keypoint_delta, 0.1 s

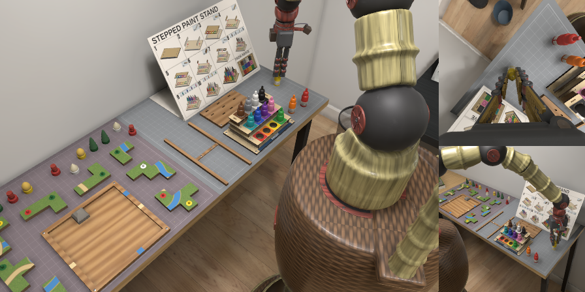R 222 852 1218, 0 100 0, 5 0 -100, 17. Base. Camera 1722, 0 72 69, 100 0 0

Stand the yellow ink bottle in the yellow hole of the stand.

R500489500501500497500500506 B500500500
